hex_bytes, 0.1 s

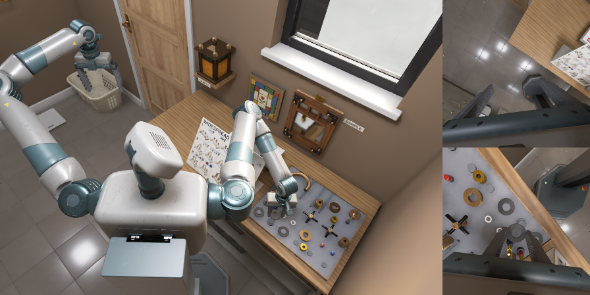R 287 1205 566, 0 100 0, -100 0 4, 53. L -492 766 942, 0 100 0, 100 0 -2, 128. Base. Camera 1279, 2 78 63, 100 -2 0

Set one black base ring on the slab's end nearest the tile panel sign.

7877FE72B7FE80078CAAC800800800800800800000800800800
